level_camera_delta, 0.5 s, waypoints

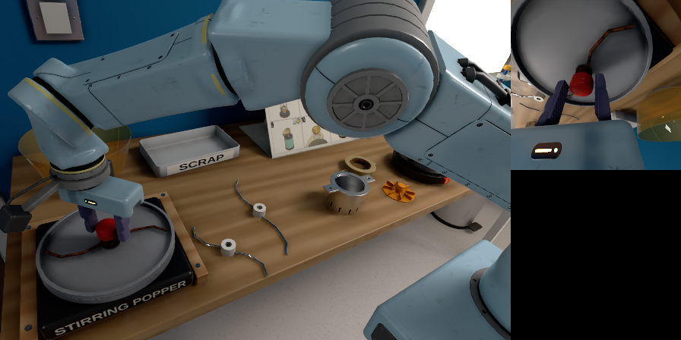R -203 359 337, 0 100 0, -97 0 25, 42. Camera 440, 6 57 82, 99 -11 0

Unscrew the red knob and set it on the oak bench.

R517500515500635500500
